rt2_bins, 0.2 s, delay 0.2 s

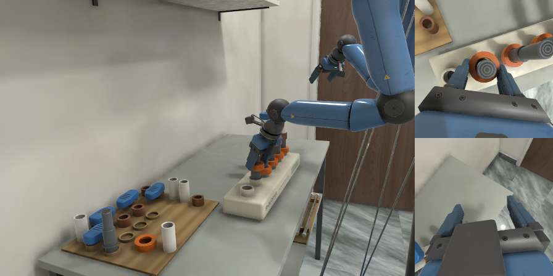R 489 -398 370, 65 -29 -71, -40 -91 0, 94. L 374 230 144, 45 -6 -89, -14 -99 0, 57. Base. Camera -314 1080 542, 71 -65 -27, -68 -73 -5

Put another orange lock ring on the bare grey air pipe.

0 128 128 128 128 128 128 0 127 128 117 128 128 128 126 128 128 128
